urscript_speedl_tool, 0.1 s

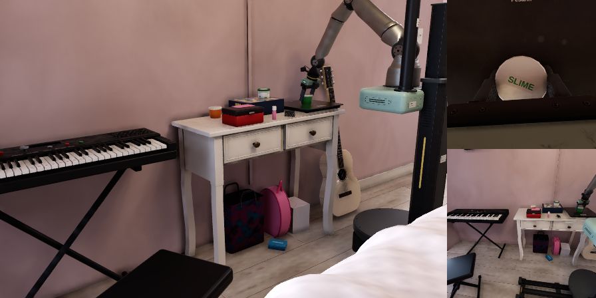R 468 317 2281, -21 94 27, 79 0 62, 66. Base. Camera 1132, -1 26 97, 100 3 0

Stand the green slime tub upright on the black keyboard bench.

speedl(in_tool([0.022, 0.000, -0.061, 0.00, 0.00, 0.00]), a=5)
rq_move(125)
set_base([0.000, 0.000, 0.00])
